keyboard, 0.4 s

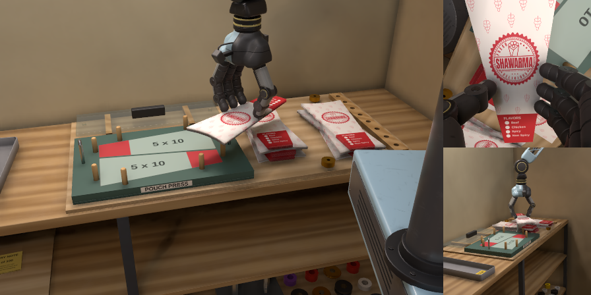R 50 444 1000, -1 100 1, -70 -1 72, 55, tips 0 -41 175, 30 38 178, 0 38 178, -30 38 178. Camera 582, -1 49 87, 100 1 0

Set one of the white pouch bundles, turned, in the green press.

> a100 s44 e24 x15
